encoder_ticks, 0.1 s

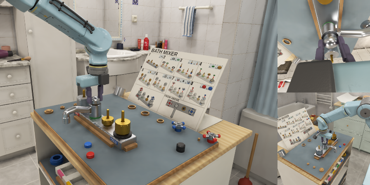R joints -28 33 -25 94 -2 67 68, 581 101 917, 0 0 -100, -100 -3 0, 33. Torso joints 422. Base. Camera 188 -541 1179, 64 70 -30, 75 -66 4
1730,2423,1761,3112,2023,2809,2816,33,422,0,0,2048

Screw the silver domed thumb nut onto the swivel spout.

1680,2436,1671,3121,2077,2821,3070,0,422,0,0,2048
